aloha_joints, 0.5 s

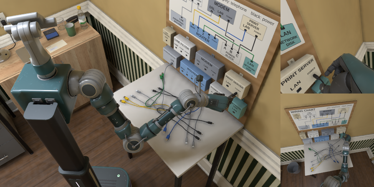R joints -18 23 78 108 10 -55 75, 176 -760 278, 66 -51 -55, -52 -84 16, 10, tips 16 29 125, 15 65 126, 7 42 72, -10 40 65, -21 39 59. Torso joints 864. Base. Camera -626 -485 1248, 64 11 -76, 8 -99 -8
[-0.306, 0.402, 1.357, 1.877, 0.181, -0.959, 1.315, 0.10, 0.016, 0.029, 0.125, 0.015, 0.065, 0.126, 0.007, 0.042, 0.072, -0.010, 0.040, 0.065, -0.021, 0.039, 0.059, 0.864, 0.000, 0.000, 0.000]

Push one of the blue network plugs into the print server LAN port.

[-0.657, 0.343, 1.468, 1.954, 0.858, -0.875, 0.986, 0.13, 0.016, 0.027, 0.125, 0.015, 0.066, 0.126, 0.007, 0.043, 0.074, -0.010, 0.040, 0.066, -0.021, 0.039, 0.059, 0.864, 0.000, 0.000, 0.000]
